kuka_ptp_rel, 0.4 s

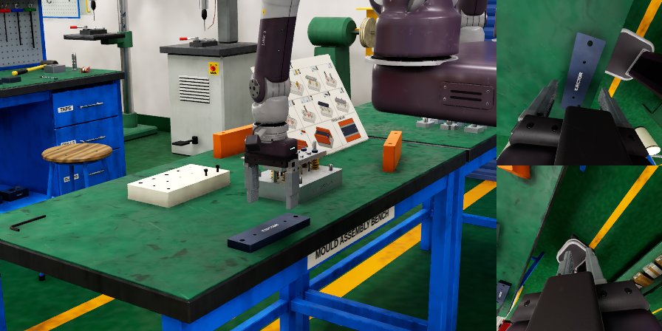R joints 45 33 35 91 1 20 -7, 330 -453 179, 1 0 -100, -63 -78 -1, 26. L joints -14 52 37 77 1 15 -65, 433 91 74, -1 0 -100, -98 -20 1, 80. Torso joints 903. Base. Camera -509 1065 487, 70 -67 -25, -70 -72 -2

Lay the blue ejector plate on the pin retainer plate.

R: PTP_REL {A1 -0.03, A2 -0.01, A3 0.00, A4 0.01, A5 -0.03, A6 0.00, A7 0.06}
L: PTP_REL {A1 0.97, A2 0.60, A3 0.03, A4 -0.48, A5 1.07, A6 -0.43, A7 -5.44}
